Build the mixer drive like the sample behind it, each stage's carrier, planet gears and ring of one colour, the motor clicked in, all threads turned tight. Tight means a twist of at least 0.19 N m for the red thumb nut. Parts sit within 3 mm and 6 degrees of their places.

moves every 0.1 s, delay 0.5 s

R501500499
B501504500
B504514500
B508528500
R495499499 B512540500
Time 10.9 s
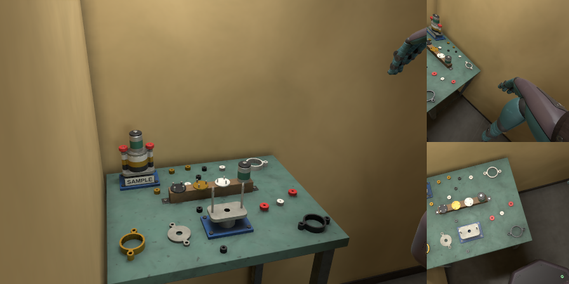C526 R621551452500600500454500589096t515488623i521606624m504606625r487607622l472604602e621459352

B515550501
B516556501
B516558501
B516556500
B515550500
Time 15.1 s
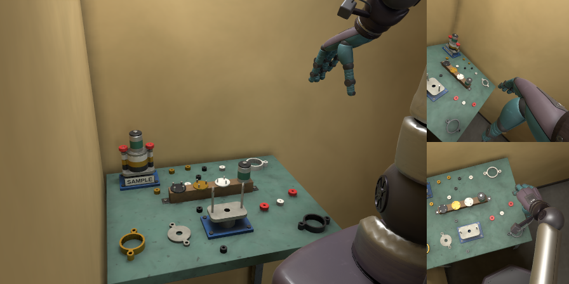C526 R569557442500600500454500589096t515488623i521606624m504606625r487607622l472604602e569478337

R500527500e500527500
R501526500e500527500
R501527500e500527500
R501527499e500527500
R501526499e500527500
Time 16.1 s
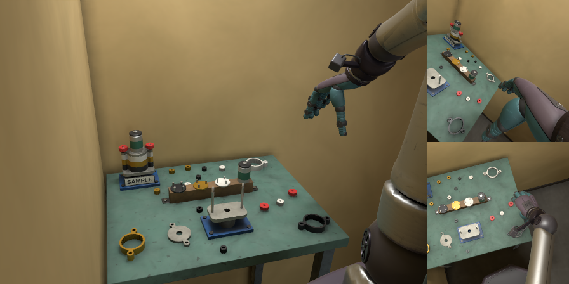C526 R569581442500600500454500589096t515488623i521606624m504606625r487607622l472604602e569501338

R501526499e500527500
R501526499e500527500
R501526499e500527500
R500527500e500527500
R500526500e500527500
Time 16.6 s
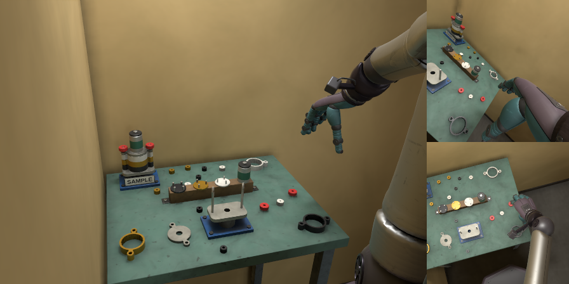C526 R569592442500600500454500589096t515488623i521606624m504606625r487607622l472604602e569512337

R500524500e500527499
R501519499e500525498
R501512499e500518498
hold
hold
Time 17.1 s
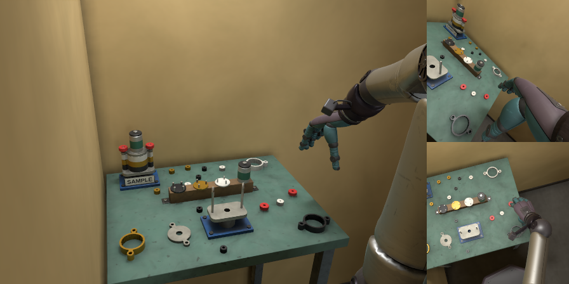C526 R569604442500600500454500589096t515488623i521606624m504606625r487607622l472604602e569523337

hold
R500501500
hold
hold
hold
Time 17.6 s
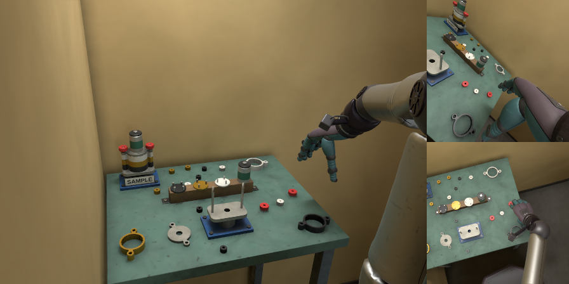C526 R569610442500600500454500589096t515488623i521606624m504606625r487607622l472604602e569530337

hold
Ri501500500r500489501l500498501
Ri502500500m501500500r500458494l502476507
Rm502500500r502436467l506446496
Ri502500500m502500500r503448447l507438468
Rr502475453l504461454
Rr501496475l501488464
Rr500500493l500500483
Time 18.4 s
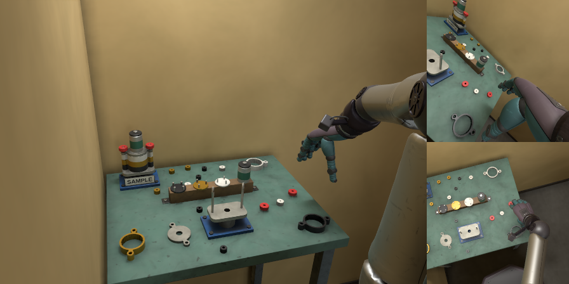C526 R569610442500600500454500589096t515488623i522605624m504606625r487592623l472599605e569530337

Rt500501500i500499500m500499500r500500497l501500495
R497498497500501500500t500512501i500485501m500488500l501500496
R491494494500504500500l501500498
R477493485500510500500t500514501i500487500m500488500
R459494474500517500500t500512500i500489500m500488500e491504458
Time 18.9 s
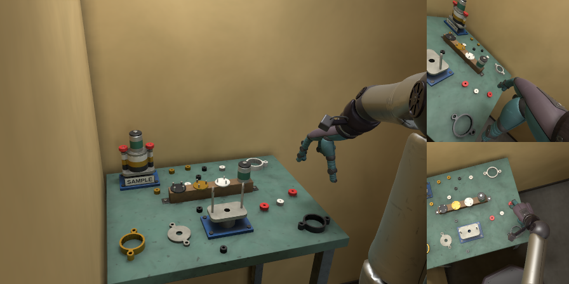C526 R569610442500600500454500589096t515488623i524605624m506606625r490540568l478539563e569530337

R444497465500522500500t500513500i500488500m500488500e488507448
R437499460500526500500t500513500i500488500m500488500e484510447
R448500468501522500500t500512500i500488500m500488500
R469500481t500510500i500488500m500488500
Rt500509500i500488500m500488500
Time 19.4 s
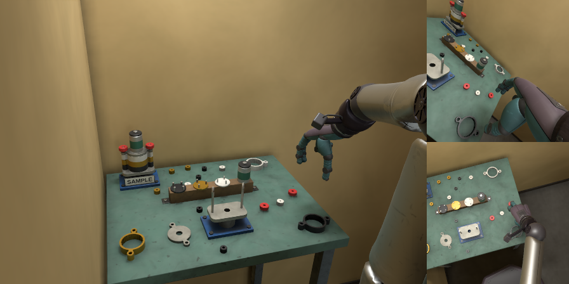C526 R562608438500600499463501593071t515504624i524588625m506591625r490540566l479539560e568531329

Rt500509500i500489500m500488500
Rt500510500i500494500m500493500
Rt500509500i500497500m500494500
Rt500504500i500499500m500496500
R501500500i500498500m500499500
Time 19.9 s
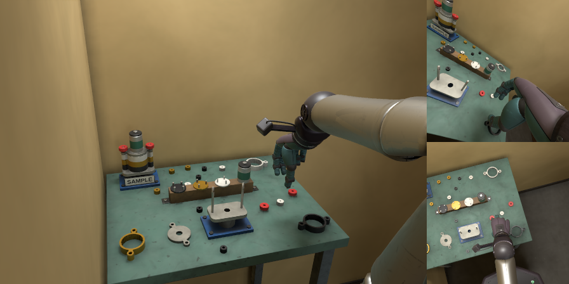C526 R544608426501600500488500599034t515521624i524569626m506572625r490540566l479539560e564534314

Rt500507498i499496499m500496498r500501499l500500499
Rt500501500i500500499m500499500r500501500l500501500
Ri500501500l500501500
R502500500l500500501
hold
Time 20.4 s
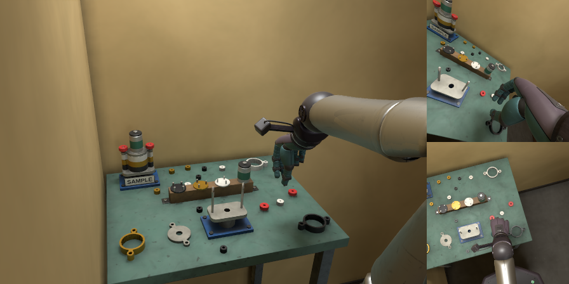C526 R544608426500600500488500599017t515530625i524562626m506563626r490540566l479539560e564534314

Rl500499500
hold
hold
R497510497500504500500
R492521494500509500500
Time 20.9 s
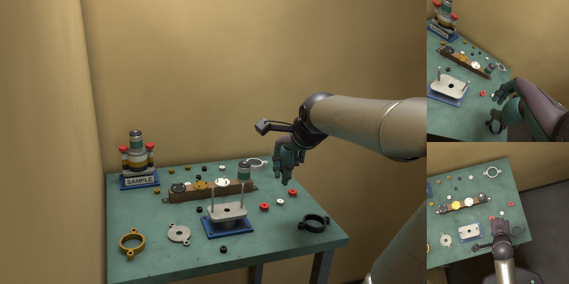C526 R544608426500600500488500599015t515532624i524562625m506562626r490541566l479539560e564534314

R483535489499515500500e496500504
R475542485500518500500e494499507
R465542479500519500500e496498510
R458536474500519500500e501496515
R452530471500518501500e510494525
R451525470500517500500e515492539
R455519473501515500500e521491556
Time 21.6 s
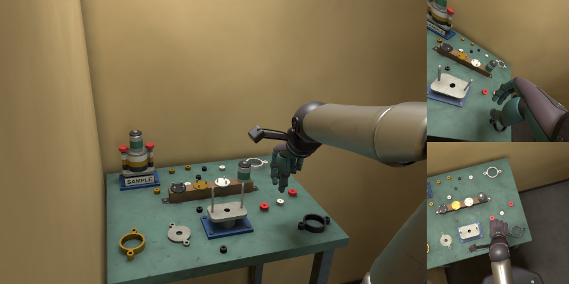C526 R541616423500600499499501600015t515532624i524562625m506562626r490541566l478539560e562534315

R461514477501512501500e531494579
R465511480501510502500e532501593
R470509484501509502500e519507585
R475509486501507501500
R484507491500505500500
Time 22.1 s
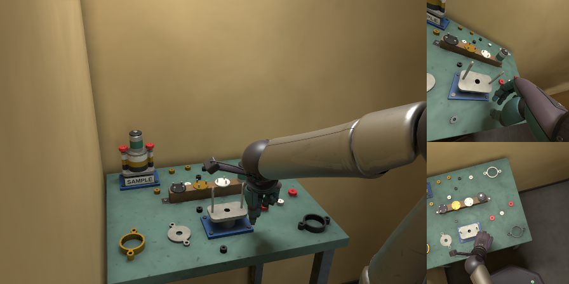C526 R523630411501600499524501597015t515532624i524562625m506562626r490541566l478539560e565531327

hold
hold
hold
hold
hold
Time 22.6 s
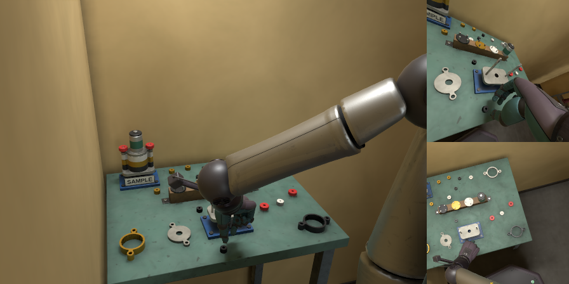C526 R510635403500600500537500593015t515532624i524562625m506562626r490541566l478539560e571533358

hold
hold
R501499499
hold
hold
R501499500
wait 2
R502500500
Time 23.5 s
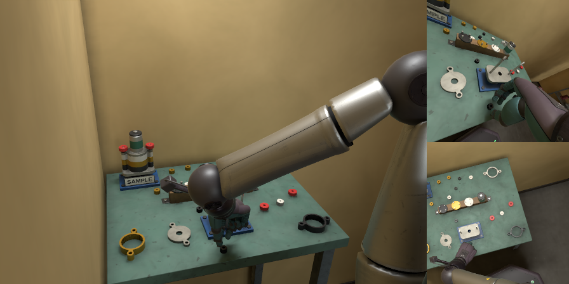C526 R508635403500600499539500592015t515532624i524562625m506562626r490541566l478539560e571533360

R504501501
R505503502
R506504502
R504505501
R503505500
R501506500
R501506500
R501506500
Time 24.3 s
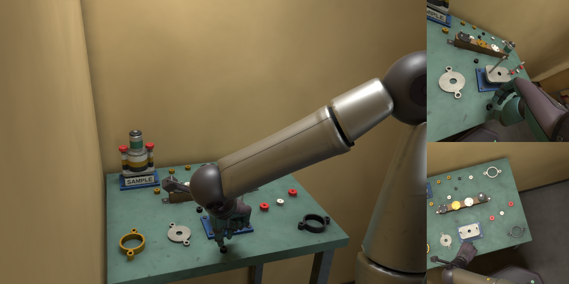C526 R509636403500600499539500592015t515532624i524562625m506562626r490541566l478539560e571533359

R501506500
R501506500
R501506499
R501506499
R501506499
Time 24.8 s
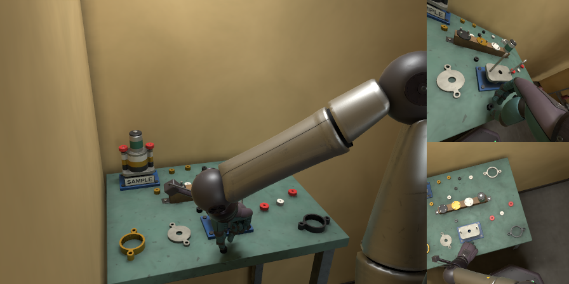C526 R510639403500600499539500592015t515532624i524562625m506562626r490541566l478539560e570534362

R501506500
R501506500
R501507500
R501507499
R501506499
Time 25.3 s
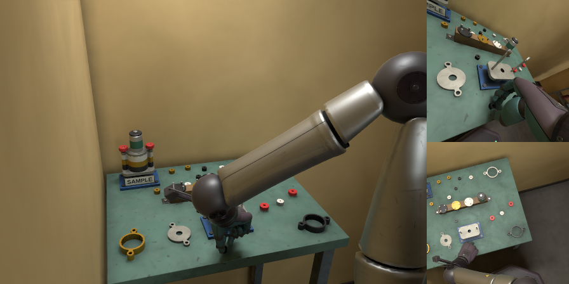C526 R510642403500600499539500592015t515532624i524562625m506562626r490541566l478539560e569534365

R501499500
hold
hold
hold
hold
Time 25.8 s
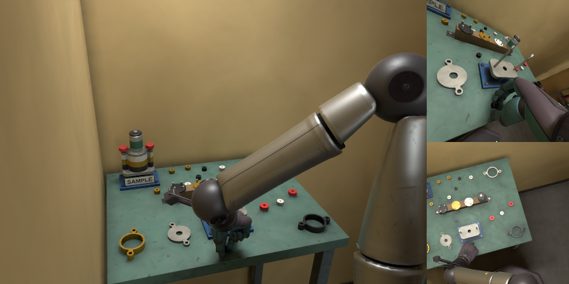C526 R510644403500600500539500592015t515532624i524562625m506562626r490541566l478539560e568535367

hold
hold
R502499499501500500500
hold
hold
R501499499
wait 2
Rt500505500i500495500m500495500
hold
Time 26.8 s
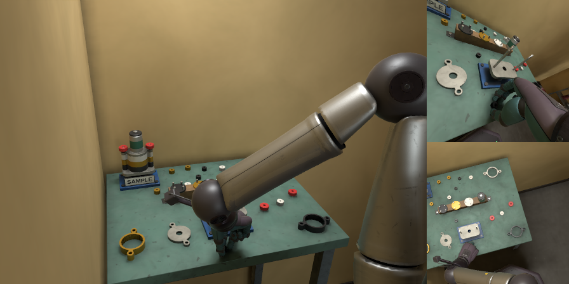C526 R510644403500600500539500592015t515532624i524562625m506562626r490541566l478539560e568535367

Rt500505500i500495500m500494500
Rt500500499i500499500m500494500
Rm500494499
Rt501504499i499497499m500499499
Rt501510498i499495498m500500498r500500499l501500499
Rt501512497i499494498m500500499r500500497l501500497
R501496500m500498499
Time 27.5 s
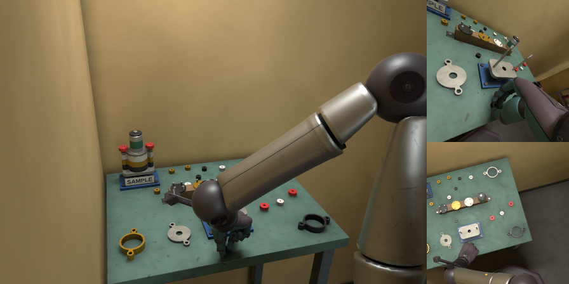C526 R510644403500600500539500592008t514534625i524559626m506556626r490541566l478539560e568535366

R501488499t501509498m500497499r500500497
R501473500t502508498i498493498m500496498r500500497l501501497
R501454500
R497440505500498501500
R490432514500493501500r500500497l500500498
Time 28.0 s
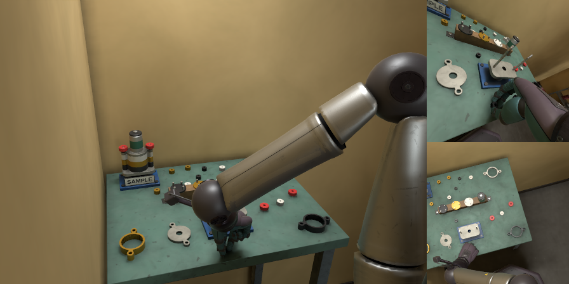C526 R510644403500600500539500592006t514536624i524558626m506555625r490541564l479539558e569535366

R480433528500487500500
R471438543500481500500e507501517
R465453555500477500500t502509497m500497499r500501498l500501498e517507563
R463472562500475500500t502511497i499492498m500496499e516514585
R461496563500474500500t502512496i499492497m500496498e508523591
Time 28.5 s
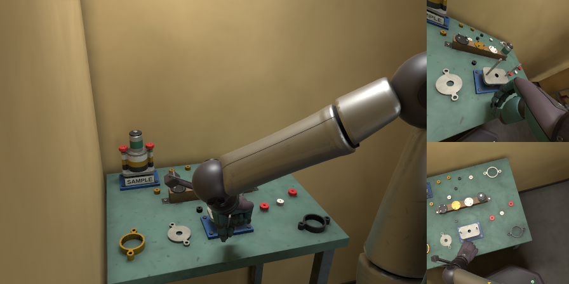C526 R509628404500600500538500592006t514536624i524558626m506555625r490540561l479540555e570530342

R459520563501474500500i498491497r500501499l500501499e498530589
R459540562501475500500e491537584
R460554559501475500500i498492497r499501499e486543578
R466554549501479501500r499501499e486541564
R476543535501485501500
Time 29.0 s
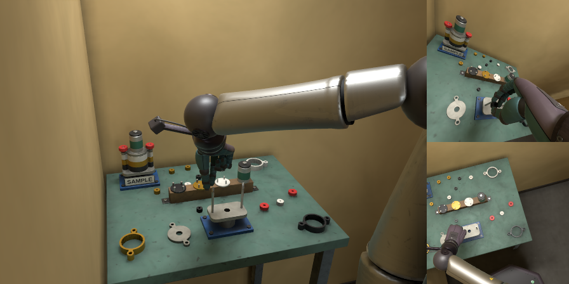C526 R496607423500600500510500600005t514536624i524558626m506555625r490541557l479541552e573534363

R486527519501491501500
hold
Rt503510497
R500502500t503508498i498493498m500497499
hold
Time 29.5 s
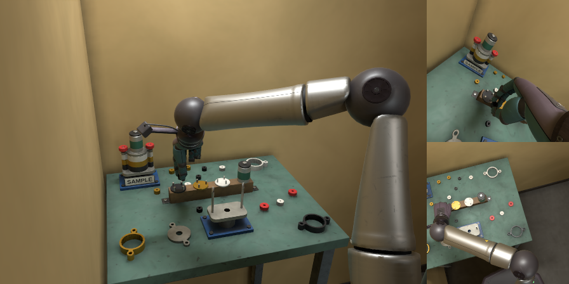C526 R479623448500600499476501597005t514536624i524558626m506555625r490542556l478541551e568549392

hold
Rm499498499
hold
hold
hold
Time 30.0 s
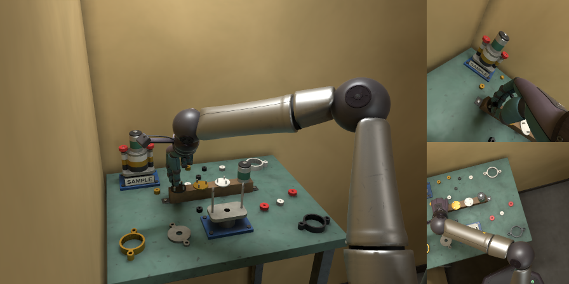C526 R476628451500600500471500596006t515535624i524558626m507555625r490543556l478542551e567552395

R501500500t501510497
R501502500
R502504501
R501505500t502510497
R501506500m500497499
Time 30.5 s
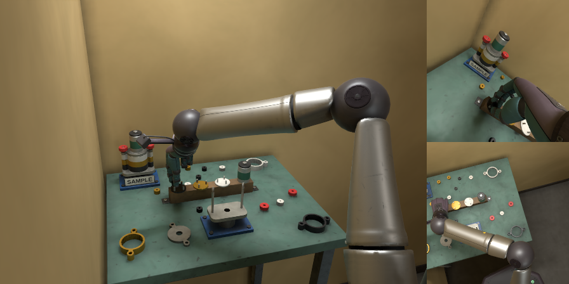C526 R476628451500600500471500596006t515535625i524558626m506554625r490542556l478542551e567552395

R501505499i499492497
R501505499t502511497
R501505499
R501505500
R501505500
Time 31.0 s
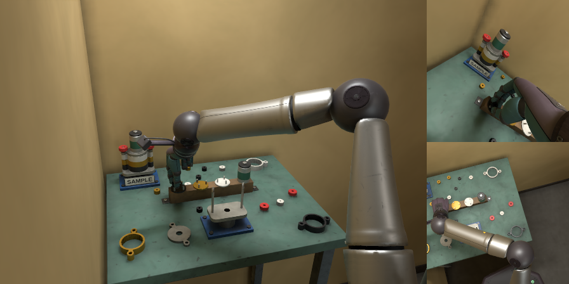C526 R476630451500600500471500596006t514536624i524558626m506555625r490542556l478542551e567552396

R501504500t503511496m500496498
hold
Rt503512496i497492497
hold
hold
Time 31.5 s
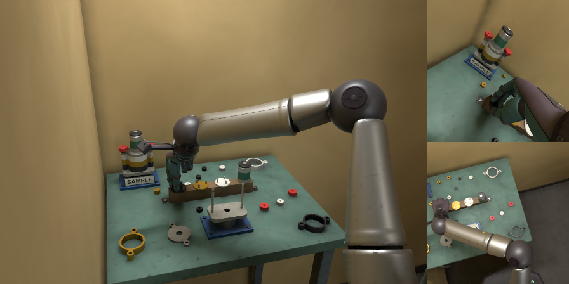C526 R476633451500600500471500596005t514536624i525558626m506555625r490542556l478542551e566553396

Rt502506498i499495498m500498499
Rt499500500i501500500m500499500
Rt500498500i501502500m500502500
Rt500496500i500504500m500505500
Ri500504500
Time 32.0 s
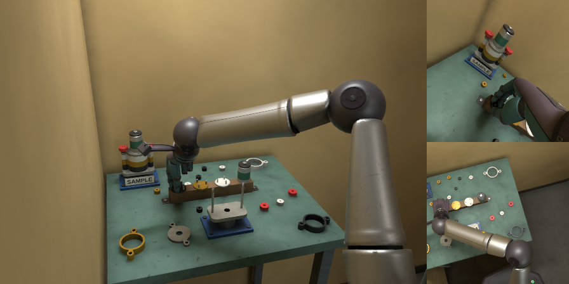C526 R476633451500600500471500596005t514536624i524558626m506554625r490542556l478542551e566553396

hold
Rt501500500i500501500m500503500r500499504l501498502
Ri499500500l501498505
R501495499t501500500m500502500r501497505l500499504
R502488499500499500500r500499505l500499503
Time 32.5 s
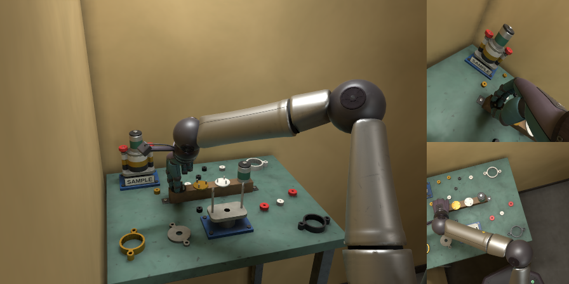C526 R476633451500600500471500596013t514532624i525562626m506558625r490542556l478542551e566553396

R505482497500494500500r500499505
R512480493500486500500i500499499l500500502e525496494
R520484488500475500500l500500502e542499495
R530493483499464500500r500500501e558508500
R535507480500457500500l501500502e568522508
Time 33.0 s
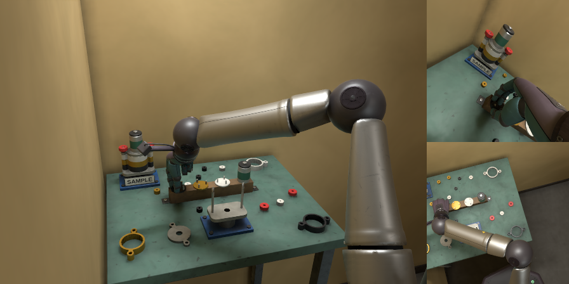C526 R476632451500600500470500596015t515532624i524563626m506561625r490540562l478540555e566552396

R537522479500454500500e571540518
R532528482500460501500l501500502
R523525487500470501500
R513517492500482501500
R506509495
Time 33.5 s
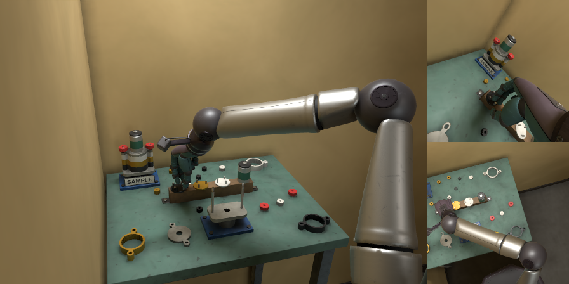C526 R485628446501600499438501578015t515532624i524562625m506562625r490540566l478539558e584553395

hold
R501501498500499500500
hold
hold
hold
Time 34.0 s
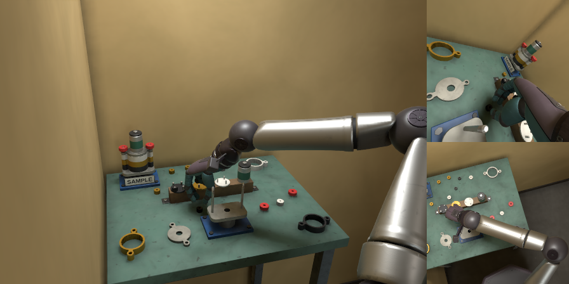C526 R494637442500600500412500547015t515532624i524562625m506562625r490540566l479539560e601567402

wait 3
R500500499
hold
hold
R499505499
R499511499
R499515499
R500516500
R500511500
hold
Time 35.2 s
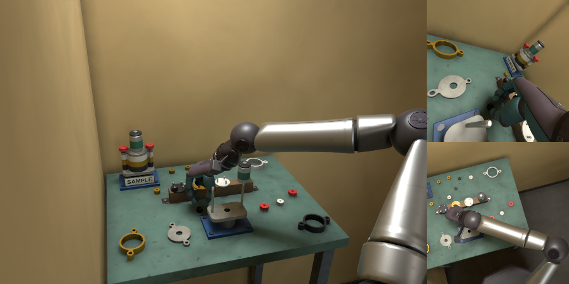C526 R494638441500600500411500546015t515532624i524562625m506562625r490540566l479539560e601568402

R501501499
hold
hold
hold
Rt500504500i500497500m500495500
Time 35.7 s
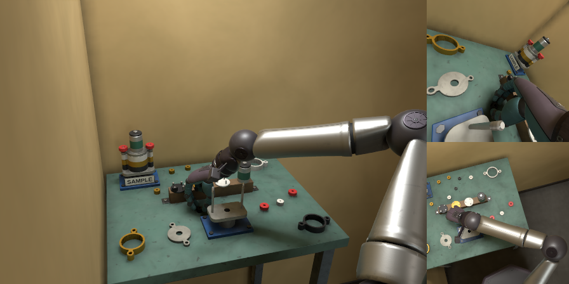C526 R494643442500600500411500546015t515532624i524562625m506562625r490540566l479539560e600569403

hold
Rt500504500i500497500
Rt500499500i500496500m501500500
hold
Rt500502499i500501500m500499499
Rt501508498i499500500m499496499l500500499
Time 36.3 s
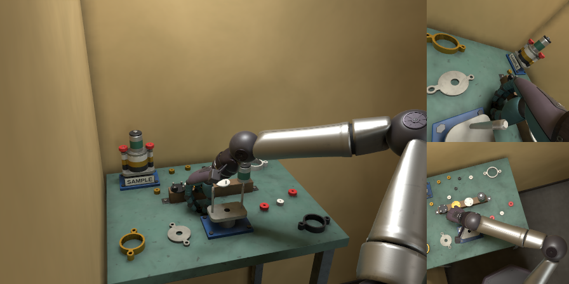C526 R494644442500600500411500546010t515534624i524560625m506558625r490540566l479539560e600569403

Rt501511497i499499499m499495498r500500497l500500497
R500494500t501507498m500497499
R499484500t500507498i499497498m500496498r500500497
R492468506r500500497l501501497e496499501
R480450516i499496499e484499507
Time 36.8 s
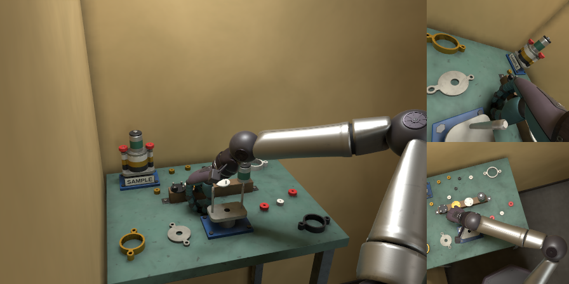C526 R494643442500600500411500546009t515534624i524559625m506558625r490540566l479539560e600569403

R466448528r500500497e469502516
R455461536t500508498r500500497l500500498e454508524
R455483535l500500498
R465502527m500495498r500501498l500500498
R479510516t500510497i500495498r500501498l500501498
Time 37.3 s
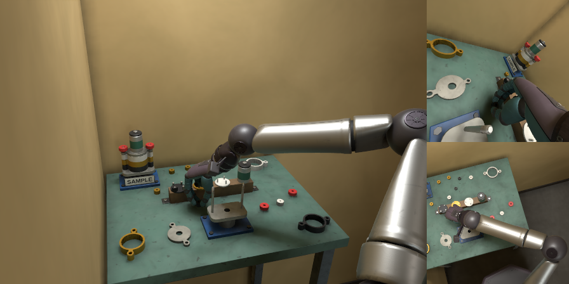C526 R491635444500600500411500546007t515535624i523559625m506557625r490540561l479540555e599568403

R491508507
Rr500501499
Ri499496499m500494498l500501499
hold
Rt501510497r499501499
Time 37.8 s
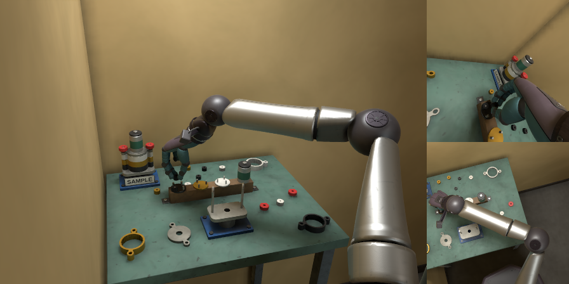C526 R475627456501600500411501546007t515536624i523558625m506557625r490540558l479540552e583572411

Rt501508498i499497499m499495498
Rt501507498m499496498r499502499
hold
Rm500496498r500501500
hold
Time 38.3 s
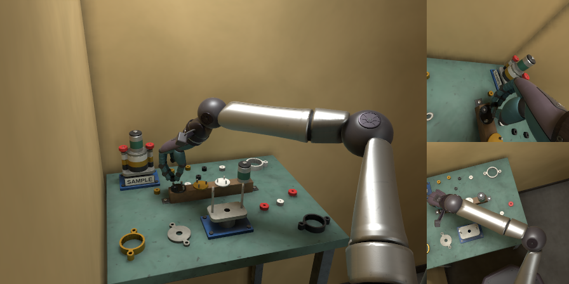C526 R474628457500600500411500546007t514536624i524558625m507557626r490541557l478542551e582573412

hold
R501500500
R501502501
R501504501
R501505500
R501505499
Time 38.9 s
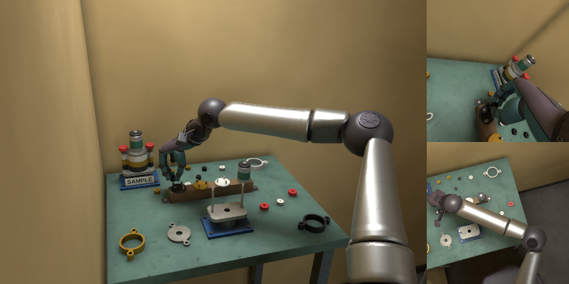C526 R474628457500600500411500546007t515535624i524558625m506557625r490543556l478542551e582573412

R501505499
R501505500
R500505500
R500505499
R500505499
R501504499
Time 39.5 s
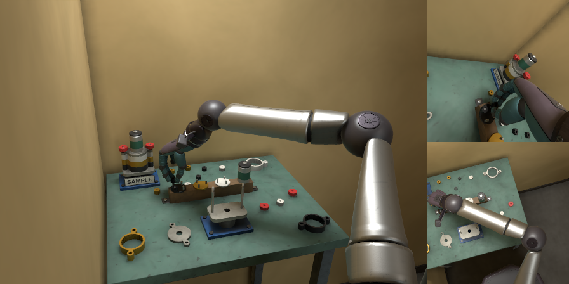C526 R474630457500600500411500546007t515535624i524558625m506557625r490543556l478542551e582573412

hold
hold
hold
Rt500505498i499498499m500497498
Rt500502500i500499500m500499500
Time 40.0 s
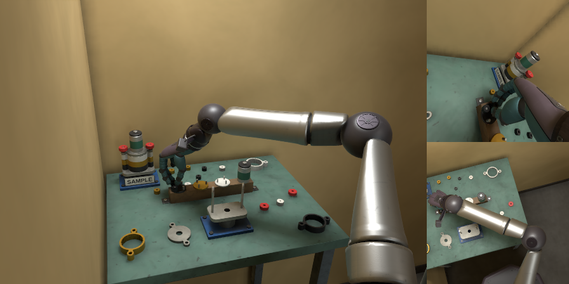C526 R474633457500600500411500546007t515535624i524558625m506557625r490543556l478542551e582574413

Rt500499500i500501500m500501500
Rt500497500i500503500m500503500
hold
hold
Rm500502500r500499502l500499502
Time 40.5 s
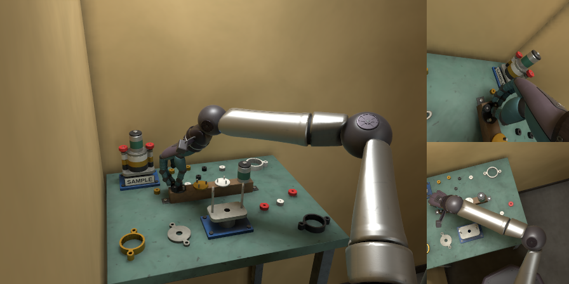C526 R474633457500600500411500546007t515535624i523558625m506557625r490543556l478542551e582574413

Rr500497504l500499503
Rr500498506l501498506
Rr500499504l500499504
Rr500500502
Rr500500502l500500502
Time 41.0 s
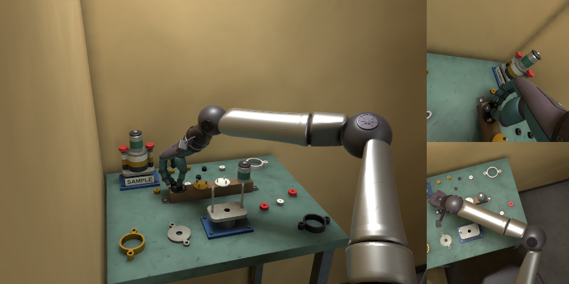C526 R474633457500600500411500546014t514532624i523561625m506560625r490543556l478542551e582574413

Rr500500502
R500495499t500499500i500501500m500501500r500500502
R500487499r500500502l501500501
R502481502500502500500r500500502l501500501e500497498
R505479506500505500500r500500502
R514484519500513500500l500499501
